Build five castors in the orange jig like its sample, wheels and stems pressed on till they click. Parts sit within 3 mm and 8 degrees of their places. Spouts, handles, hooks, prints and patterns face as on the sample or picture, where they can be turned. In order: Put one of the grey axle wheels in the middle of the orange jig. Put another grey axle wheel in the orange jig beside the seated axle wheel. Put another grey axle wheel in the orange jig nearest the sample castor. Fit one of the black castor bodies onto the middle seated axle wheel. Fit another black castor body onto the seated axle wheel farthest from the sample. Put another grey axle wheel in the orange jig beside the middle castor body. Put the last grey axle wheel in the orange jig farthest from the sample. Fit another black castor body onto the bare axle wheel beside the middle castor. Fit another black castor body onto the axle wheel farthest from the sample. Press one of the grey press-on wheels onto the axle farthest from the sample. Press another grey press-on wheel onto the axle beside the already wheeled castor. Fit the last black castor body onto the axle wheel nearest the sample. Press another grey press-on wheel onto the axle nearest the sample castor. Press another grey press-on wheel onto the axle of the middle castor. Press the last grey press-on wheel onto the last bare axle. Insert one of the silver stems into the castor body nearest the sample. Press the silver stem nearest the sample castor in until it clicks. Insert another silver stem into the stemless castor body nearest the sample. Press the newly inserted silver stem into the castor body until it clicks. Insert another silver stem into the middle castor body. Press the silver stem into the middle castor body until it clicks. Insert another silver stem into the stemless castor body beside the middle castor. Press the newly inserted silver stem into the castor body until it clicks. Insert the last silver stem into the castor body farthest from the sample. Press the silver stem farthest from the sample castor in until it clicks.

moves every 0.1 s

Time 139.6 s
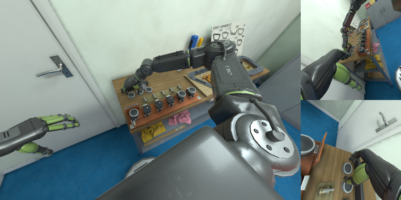C552 R468620363500599516400501498057t515511624i523583626m507582625r490540566l479539560e562548341 L423587278519595524440531426096t515512623i521394624m504394625r487393622l472396602e377554179 E470552

R489509514503502501500e484503503
R496503505502501500500
hold
hold
hold
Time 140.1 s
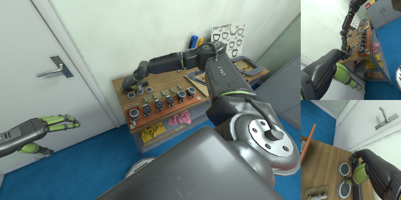C552 R465623367501598519400501501057t515511624i523583626m507582625r490540566l479539560e558549342 L423587278519595524440531426096t515512623i521394624m504394625r487393622l472396602e377554179 E470552

R501510499
R501520499
R501520499
R501511499
hold
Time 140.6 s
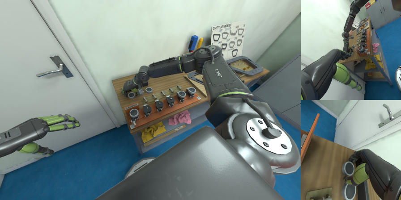C552 R465631367501598519400501501057t515511624i523583626m507582625r490540566l479539560e556553342 L423587278519595524440531426096t515512623i521394624m504394625r487393622l472396602e377554179 E470552

R501500499
hold
Rt500513500i500488500m500488500
hold
Rt500512500i500489500m500489500
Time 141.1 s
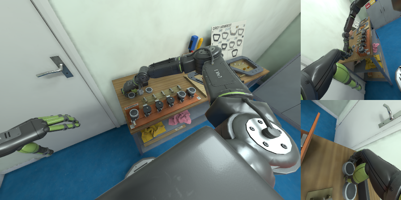C552 R465631367500598519400500501045t515516625i524575626m507576626r490540566l479539560e556553342 L423587278519595524440531426096t515512623i521394624m504394625r487393622l472396602e377554179 E470552

Rt501511498i500498499m499497498r500500499l500500499
Rt502529492i499491497m499490495r500500497l500500497
Rt504544484i498483495m499482492
R501493500t504542484i498479494m499479492r500500497l501500497
R500483500t504542484i497476494m500474492r500500497l501501497
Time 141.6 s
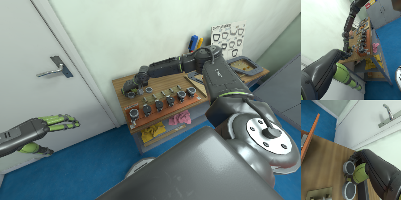C552 R465629367501598519400501501042t516520624i524576625m505577625r490540562l479539556e557552342 L423587278520595524440531426096t515512623i521394624m504394625r487393622l472396602e377554179 E470552

R503471496500498501500
R508462490500495501500t503539485i497478494m500476492r500500497l500500498
R516460483500493500500t502533489i498483496m499481494r500500497l500500498e522481495
R523464474500491500500l500500498e528481492
R528470468499491500500t503538487i498481496m500479493r500501498l500501498
